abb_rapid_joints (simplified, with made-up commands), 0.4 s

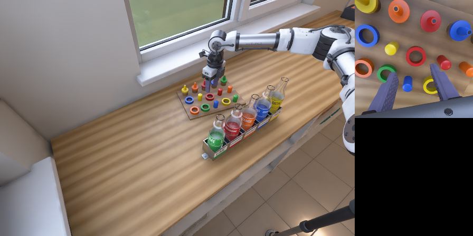R joints 49 89 -97 94 -91 83 -154, 780 -15 95, 0 0 -100, 34 -94 0, 53. Torso joints 690. Base. Camera 248 426 661, 59 -28 -76, -47 -88 -4
MoveAbsJ [48.5,89.3,-96.8,94.2,-91.3,83.0,-154.0], v10, fine, tool0;
g_MoveTo 52.7;
Set_torso [689.9];
Set_base [0.0,0.0,0.0];

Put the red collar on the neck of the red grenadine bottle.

MoveAbsJ [48.2,88.9,-97.1,93.1,-91.6,82.7,-154.6], v20, fine, tool0;
Set_base [0.0,0.1,0.0];
